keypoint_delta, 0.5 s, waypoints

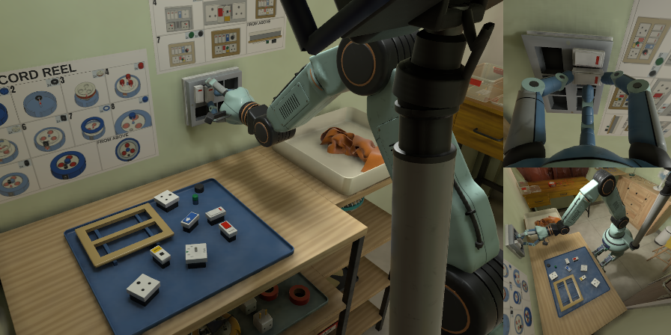R -91 422 1059, -59 0 81, 36 -90 26, 26, tips 0 -31 147, 25 18 147, -1 2 138. Base. Camera 663, 1 53 85, 100 -1 0

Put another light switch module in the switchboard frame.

R496500506505487505494514497t500524491i480471484m502500499 B500500500
